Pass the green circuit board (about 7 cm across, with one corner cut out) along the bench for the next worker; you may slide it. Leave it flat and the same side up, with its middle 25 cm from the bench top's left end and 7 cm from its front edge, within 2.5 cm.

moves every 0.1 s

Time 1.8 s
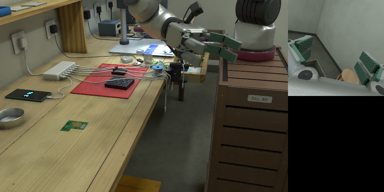C525 R541547401555515418419486443112

R501498501500500500460
R494501503502502500460
R483505507504505501460
R470511511507509501460
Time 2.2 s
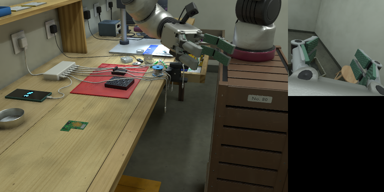C525 R536549403551519416416488446081

R459515515510512501460
R453518517512514502460
R452520517513514502460
R453521517513515502460
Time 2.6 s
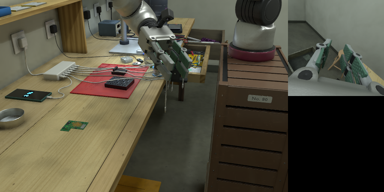C525 R515558409534535413408495462031

R453522517513515502464
R453523517513515502500
R453524517513515502500
R454524517513515502500
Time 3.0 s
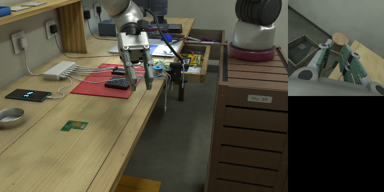C525 R494568417514551415402498482020

R455525517513515502500
R457525516512514502500
R459524515512514502500
R465520513510512502500
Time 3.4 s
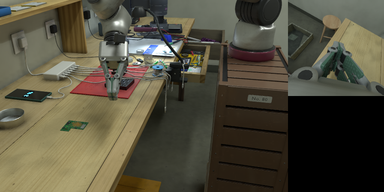C525 R475580423498565424400498501000

R472516510508510502500
R482511507506507502500
R493504503
hold
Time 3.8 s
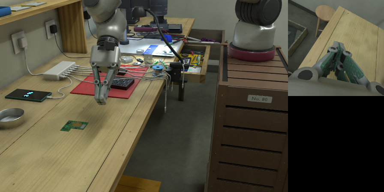C525 R469584426491570429400496508000

hold
hold
hold
R502498500
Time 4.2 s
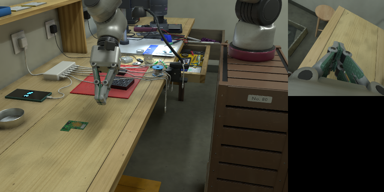C525 R469584426491570429400496509000

R503497501
hold
hold
R501498500
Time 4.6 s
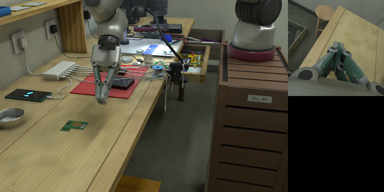C525 R469584426491570429400496509000

hold
R500499502501501500500
R495503510504503499500
R490508519508505497500
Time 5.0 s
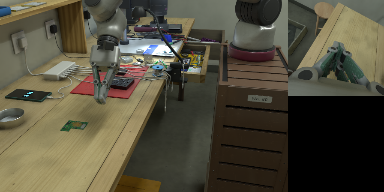C525 R467585428490573433401497511000

R484515528511508496500
R481520532514510496500
R481522532515510496500
R483520529514509496500
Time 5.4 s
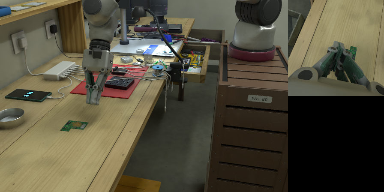C525 R459594442488585449403500524000

R487517523511508497500
R491512516508506498500
R496506509505504499500
hold
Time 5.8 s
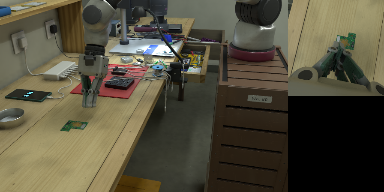C525 R456599447487590458405501531000

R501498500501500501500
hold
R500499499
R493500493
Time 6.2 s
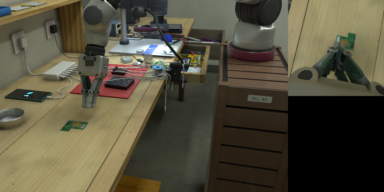C525 R455599447487590459405500531000

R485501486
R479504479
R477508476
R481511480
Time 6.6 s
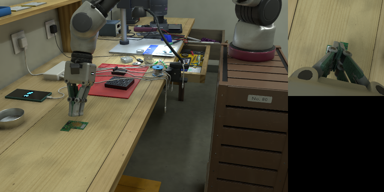C525 R446603438487591460405500531000

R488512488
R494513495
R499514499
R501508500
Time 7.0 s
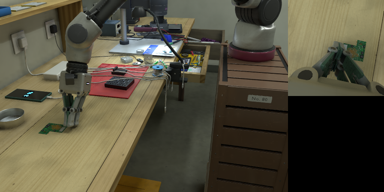C525 R443608435487590459405500531000

hold
hold
R501492501
R500483500500501500500
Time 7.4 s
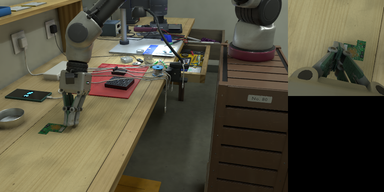C525 R443608435487590460405500531000

R491479499499505500500
R481482497499509500500
R473491496499513501500
R469500494499515501500
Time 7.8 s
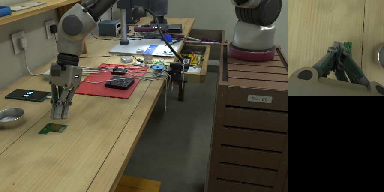C525 R435601434482590461410500543000

R474508495499513501500
R482511497500510501500
R491513499500506501500
R497513500
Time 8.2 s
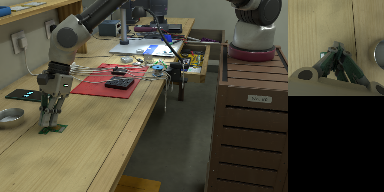C525 R427606432476590464417500556000

R501508500
hold
R502502500
hold
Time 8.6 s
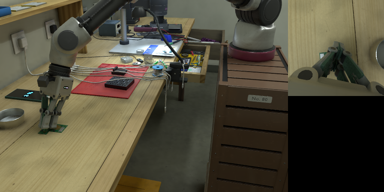C525 R426608432475590464417500556000

hold
R505503496
R510504491
R517504484
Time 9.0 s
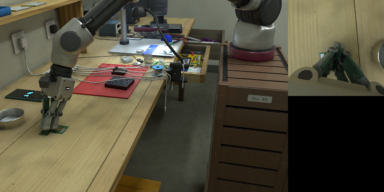C525 R429608430474590464417499556000

R523504477
R528505472
R531505468
R532505467
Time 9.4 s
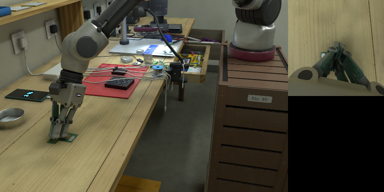C525 R438608419474590464417499556000

R533505467
R533505468
R533505467
R533505466
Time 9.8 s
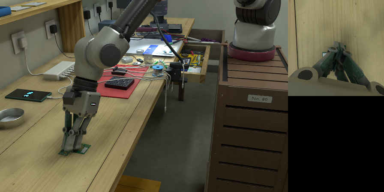C525 R450608406475590464417499556000

R533505468500500499500
R529505471
R526505474
R520505481
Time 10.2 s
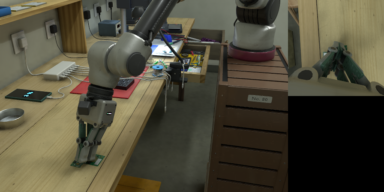C525 R463608392475590464417499556000

R514505487
R509505494
hold
hold
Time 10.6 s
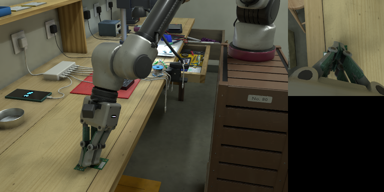C525 R465608390475590464417499556000

hold
R503497500
R503487500500500500540
R504472502500500500540
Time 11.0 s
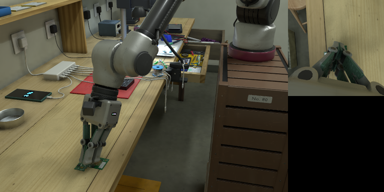C525 R465605390475590464417500556000

R506459505500500500540
R510452509500500500540
R513451512500500500540
R514455513500499500540
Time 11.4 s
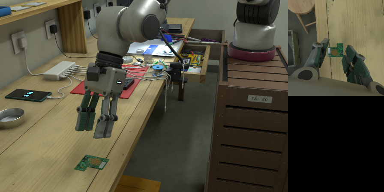C525 R469588393475590464417500556046

R514462513500499500540
R511472510500500499540
R508481507501500499540
R504491504501500500538
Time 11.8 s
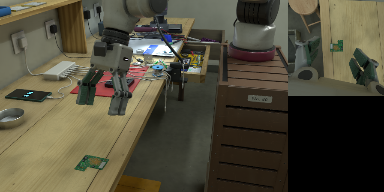C525 R473575397476590464417500556086

R502496502
R501498501
hold
hold
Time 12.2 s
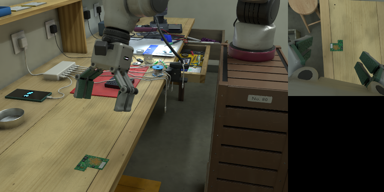C525 R473575398476590464417500556112

hold
hold
hold
hold
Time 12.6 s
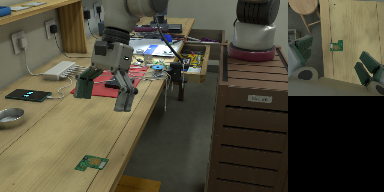C525 R473575398476590464417500556112

hold
hold
hold
hold
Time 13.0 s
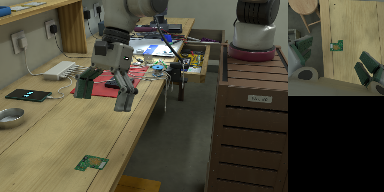C525 R473575398476590464417500556112

hold
hold
hold
hold
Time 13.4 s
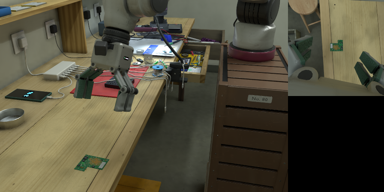C525 R473575398476590464417500556112

done
